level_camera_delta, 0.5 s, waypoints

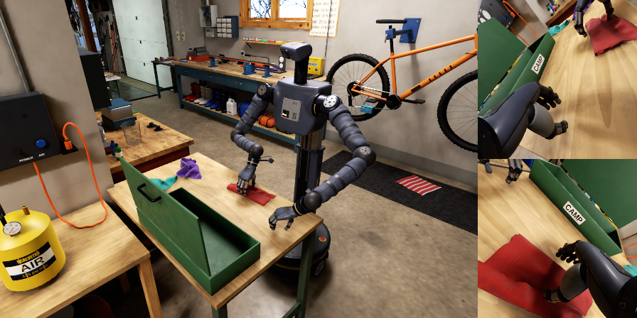R 33 887 1325, -1 100 -2, -57 -2 -82, 74, tips 15 2 124, 21 91 125, 4 91 125, -12 92 121, -27 90 109. L 169 893 1029, -13 99 4, 95 14 -29, 38, tips 15 -20 124, 21 -73 125, 4 -73 125, -13 -74 121, -28 -76 110. Base. Camera 926, -1 46 89, 100 2 0

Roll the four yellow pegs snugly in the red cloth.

R500512500t500500500i500500500m500500500r500500500l499503499 Lt500500500i500499500m500500500r500499500l500500500 B500500500
